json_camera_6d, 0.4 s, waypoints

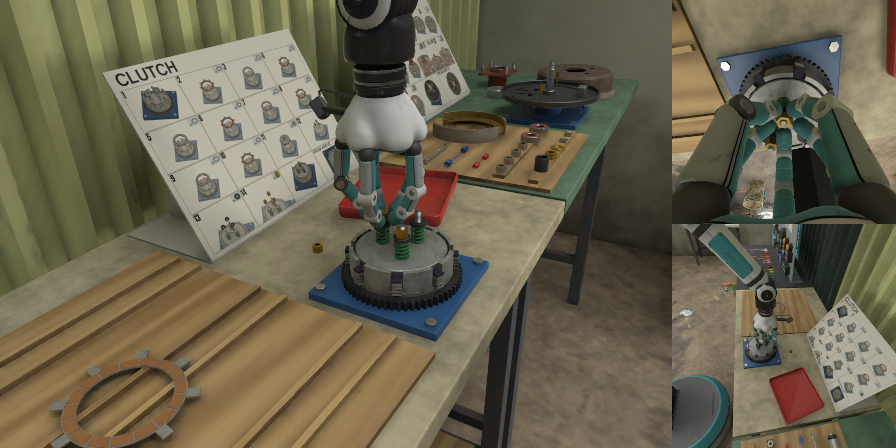R 59 -17 677, 6 89 45, 99 0 -13, 20, tips 0 -17 147, 17 -5 146, 11 14 146, -11 15 147, -17 -5 147. Camera 398, -6 -89 -45
{"arm": {"position": [0.059, -0.017, 0.677], "rotation": [0.112, -0.456, 0.883, 0.992, -0.003, -0.128], "gripper": 0.020, "thumb": [0.000, -0.017, 0.147], "index": [0.017, -0.005, 0.146], "middle": [0.011, 0.014, 0.146], "ring": [-0.011, 0.015, 0.147], "little": [-0.017, -0.005, 0.147]}}

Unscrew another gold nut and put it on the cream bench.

{"arm": {"position": [0.058, -0.018, 0.678], "rotation": [-0.025, -0.453, 0.891, 0.998, -0.068, -0.006], "gripper": 0.000, "thumb": [0.000, -0.014, 0.146], "index": [0.010, -0.003, 0.147], "middle": [0.006, 0.008, 0.147], "ring": [-0.006, 0.007, 0.147], "little": [-0.009, -0.003, 0.147]}}
